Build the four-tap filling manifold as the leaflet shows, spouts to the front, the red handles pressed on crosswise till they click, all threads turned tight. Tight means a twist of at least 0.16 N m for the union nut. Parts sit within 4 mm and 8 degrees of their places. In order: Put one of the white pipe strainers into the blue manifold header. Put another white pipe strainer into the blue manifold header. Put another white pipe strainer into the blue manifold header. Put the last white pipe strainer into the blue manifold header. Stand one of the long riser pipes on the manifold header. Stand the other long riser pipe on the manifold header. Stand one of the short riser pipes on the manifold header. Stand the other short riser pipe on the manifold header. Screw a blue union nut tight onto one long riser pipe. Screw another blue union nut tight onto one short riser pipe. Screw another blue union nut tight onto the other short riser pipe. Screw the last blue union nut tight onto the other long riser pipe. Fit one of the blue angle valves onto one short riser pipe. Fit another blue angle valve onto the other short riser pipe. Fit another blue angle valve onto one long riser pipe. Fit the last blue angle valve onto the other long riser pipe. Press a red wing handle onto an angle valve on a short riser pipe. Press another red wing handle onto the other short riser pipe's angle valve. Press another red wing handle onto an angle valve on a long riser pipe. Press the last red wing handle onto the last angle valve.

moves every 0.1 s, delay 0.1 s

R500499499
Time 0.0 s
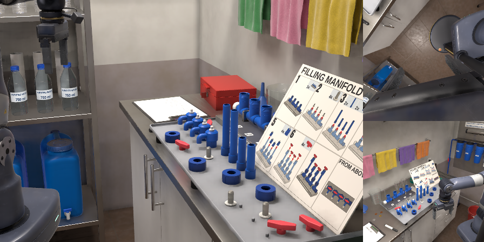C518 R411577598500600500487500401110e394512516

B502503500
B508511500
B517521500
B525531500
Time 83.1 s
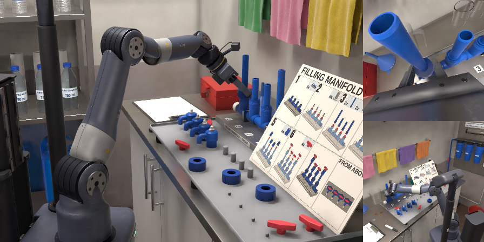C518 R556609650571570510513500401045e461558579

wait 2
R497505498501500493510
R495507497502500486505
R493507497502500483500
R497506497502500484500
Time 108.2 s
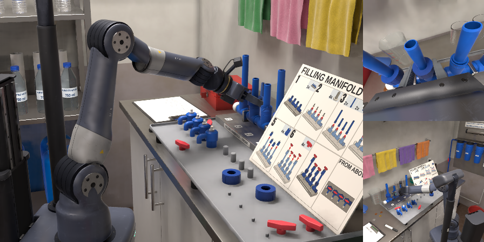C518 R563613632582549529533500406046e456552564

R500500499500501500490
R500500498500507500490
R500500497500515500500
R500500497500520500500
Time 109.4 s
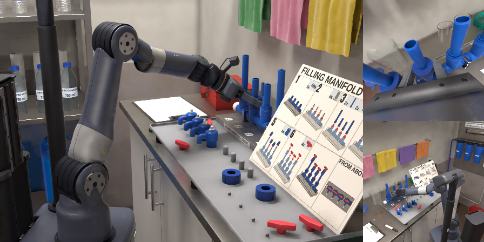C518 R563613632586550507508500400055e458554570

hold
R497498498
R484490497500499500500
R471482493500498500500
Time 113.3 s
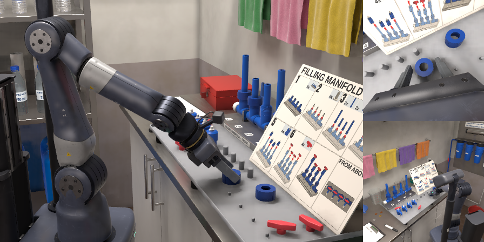C518 R534634537570571509513500401062e423548548

hold
hold
R500500499500500500460
R500500499500500500460
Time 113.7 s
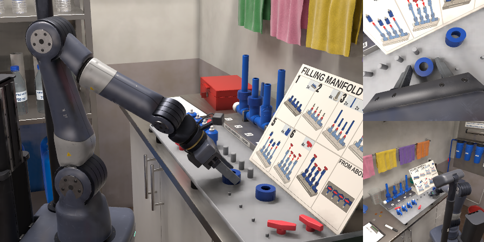C518 R534634537570571509514500401057e422548548

R500500500500500500460
R500500500500500500460
R500500500500500500490
R500500499500500500490
R500499499500500500490
R500491500
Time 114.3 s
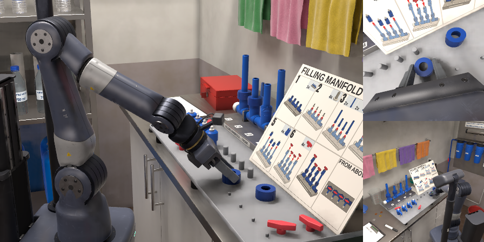C518 R534634537570571509514500401045e422548548

R501482502
R506473514
R512467527
R515465535
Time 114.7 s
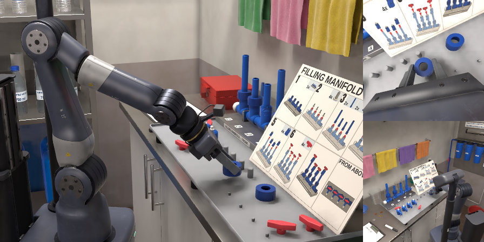C518 R535625541570571509513500401045e418549547

R516467538
R516469539
R517469540
R517470541
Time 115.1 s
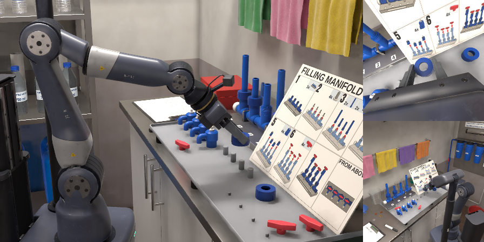C518 R542611557570571509513499401045e421548543

R517471540
R518472541
R518472541
R518474541
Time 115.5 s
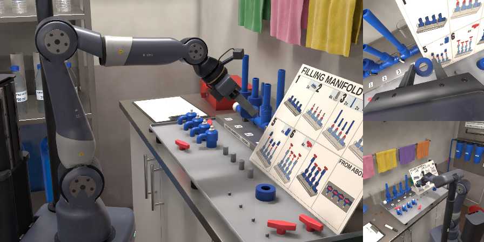C518 R550598575570571508513499401045e431548544

R519475542
R519478543
R520481544
R519485544
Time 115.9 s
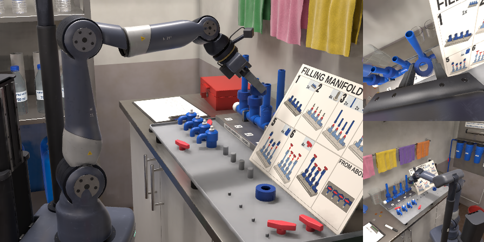C518 R559588594570571509513500401045e445548551

R518491542
R515499534
R511505524
R505504512
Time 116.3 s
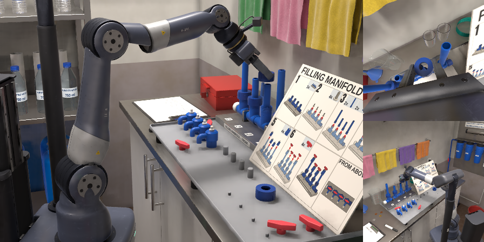C518 R566586610570571509513500401045e456551559

hold
R499499499
hold
hold
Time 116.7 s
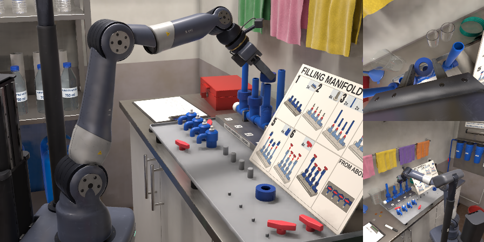C518 R567587612570571509513500401045e456551560

hold
R499499498
hold
R499499498
R499499498
hold
R499499499
R499503499
R499510500
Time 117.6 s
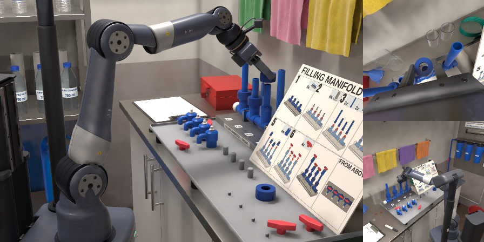C518 R567587612570571509513500401045e456551560

R499514500
R499513499
R499511498
R499510499
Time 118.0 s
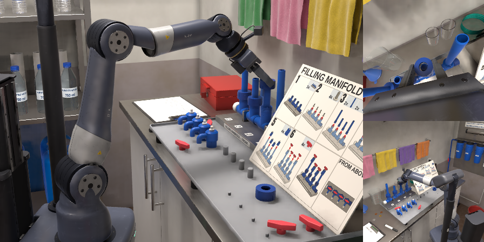C518 R567593612570571509513500401045e456551559

R499508499
R499504499
hold
hold
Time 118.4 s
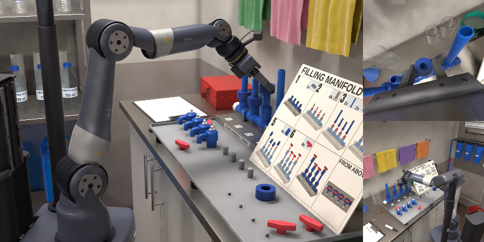C518 R567596612570571509513500401045e456551560

R500517499
R500534499
R500532499
R499518499
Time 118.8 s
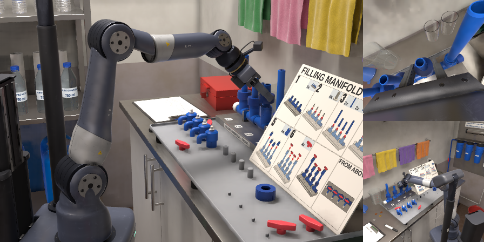C518 R567606612570571509513500401045e457552560

R499510499
R499508498
hold
R499501498
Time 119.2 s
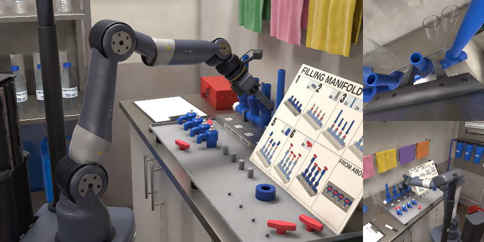C518 R567609612570571509513500401045e457552560

R499501498500500500500
hold
R499502498500500499510
R498504498501500493505
R496507497502500486500
R494506497503500483500
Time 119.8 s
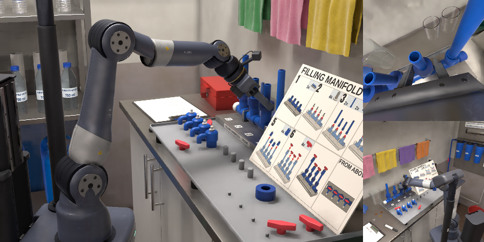C518 R567611612575565510513500401050e455551559

R497507498503500484500
R518505500501500490500
R538503502
R530500505
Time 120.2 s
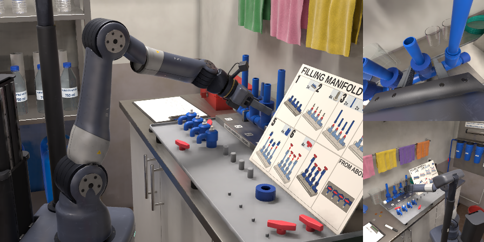C518 R571613612586550512513500401050e459552562

R507499507
R477498503
R460498496
R468498491
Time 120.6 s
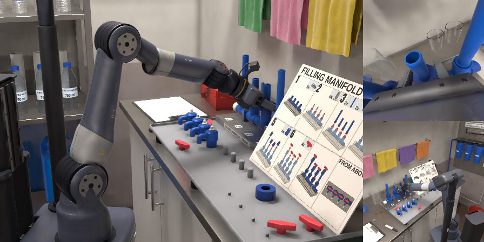C518 R571613613586550511513500401051e455551560

R491498489
R521500494
R540500502
R532500506
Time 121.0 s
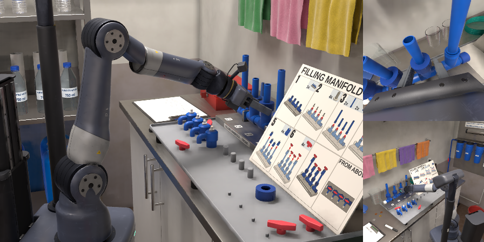C518 R571613612586550512514500401051e458552561

R507499508
R477498504
R460498496
R468498491
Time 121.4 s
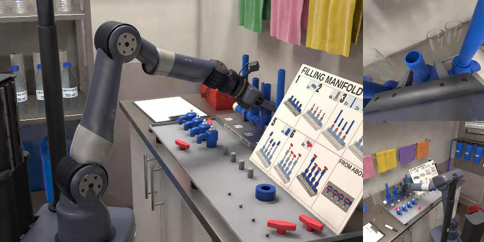C518 R571614613586550511513500401051e455551560

R492498489
R521500494
R540500502
R531500506
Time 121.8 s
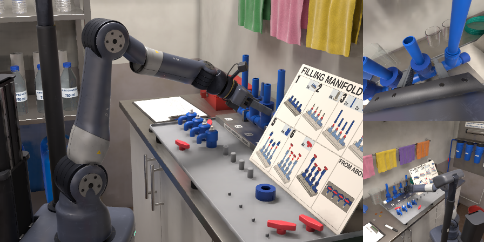C518 R571613612586550512514500401051e458552561

R507500508
R477498504
R459498496
R469498491
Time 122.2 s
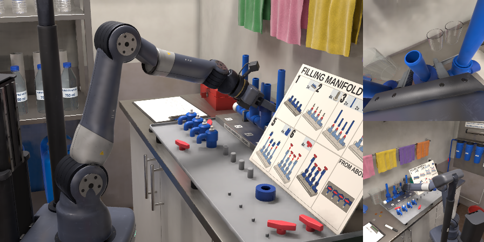C518 R571613613586550511513500401051e455551560

R492498490
R522500494
R540500502
R531500506
